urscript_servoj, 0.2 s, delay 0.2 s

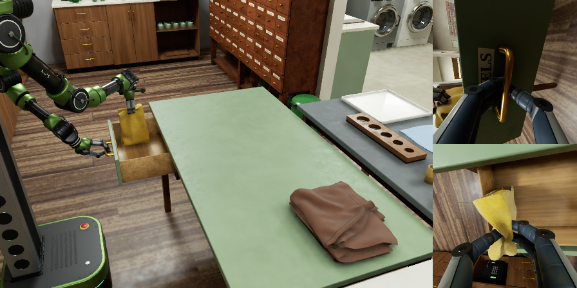R joints -43 30 61 40 -59 122, 494 266 845, 0 15 -99, -2 -99 -15, 4, tips 0 -10 143, 12 10 146, -12 12 146. L joints -42 -32 91 -29 -40 60, 344 147 704, 93 -1 -37, -37 0 -93, 0, tips 0 5 144, 12 1 145, -12 0 144. Torso joints 658. Base. Camera 320 -1504 1687, 29 80 -52, 94 -34 0
servoj([-0.7480, 0.5159, 1.0584, 0.6896, -1.0258, 2.1374]) # right
rq_move(247) # right
set_thumb([0.000, -0.010, 0.143]) # right
set_index([0.012, 0.010, 0.146]) # right
set_middle([-0.012, 0.012, 0.146]) # right
servoj([-0.7325, -0.5541, 1.5826, -0.5051, -0.7064, 1.0542]) # left
rq_move(255) # left
set_thumb([0.000, 0.005, 0.144]) # left
set_index([0.012, 0.001, 0.145]) # left
set_middle([-0.012, 0.000, 0.144]) # left
set_torso([0.658])
set_base([0.000, 0.000, 0.0000])

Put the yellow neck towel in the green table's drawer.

servoj([-0.6894, 0.4175, 1.1852, 0.7531, -1.0611, 2.0820]) # right
rq_move(255) # right
set_thumb([0.000, 0.005, 0.135]) # right
set_index([0.012, -0.002, 0.139]) # right
set_middle([-0.012, -0.003, 0.140]) # right
servoj([-0.7349, -0.5576, 1.5896, -0.5016, -0.7113, 1.0525]) # left
set_thumb([0.000, -0.012, 0.134]) # left
set_index([0.012, 0.012, 0.137]) # left
set_middle([-0.012, 0.009, 0.139]) # left
set_base([0.000, 0.000, -0.0003])
